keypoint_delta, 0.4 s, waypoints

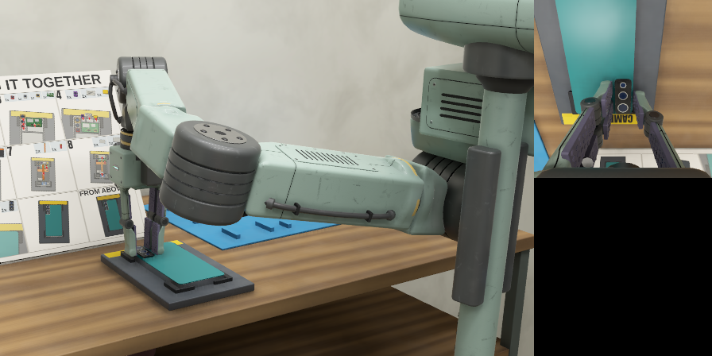R -176 433 1228, 0 100 0, -82 0 -57, 26. Base. Camera 477, 1 26 97, 100 -3 0

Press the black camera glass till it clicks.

R500495500 B500500500
